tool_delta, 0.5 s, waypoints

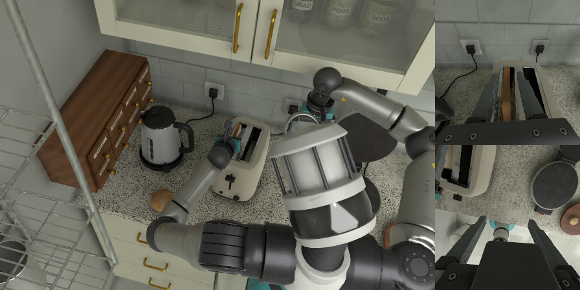R 299 816 704, 0 100 0, 99 0 -12, 80. L 113 957 866, 30 40 87, 95 -12 -28, 35. Camera 1194, 4 77 64, 100 -5 0

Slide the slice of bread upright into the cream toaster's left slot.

R500500500 L515501424500500500514
